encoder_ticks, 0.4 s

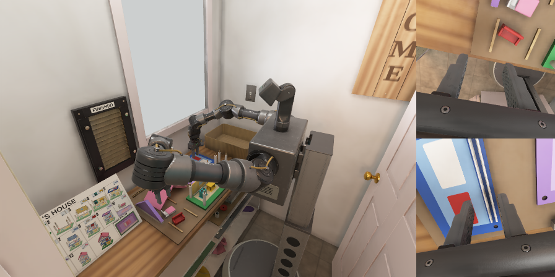R joints 95 9 -126 56 -62 23 -32, 654 -194 89, 0 0 -100, 11 99 0, 33. L joints 127 51 -128 120 -72 16 -32, 448 369 242, 0 -1 -100, -11 -99 1, 46. Torso joints 761. Base. Camera -81 851 924, 45 -75 -48, -86 -51 -1
3124,2147,612,2687,1348,2310,1685,33,3490,2626,594,3411,1231,2225,1683,46,761,0,0,2048

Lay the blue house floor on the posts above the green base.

3098,2147,610,2682,1365,2293,1688,33,3490,2626,594,3411,1231,2225,1683,46,761,0,0,2048
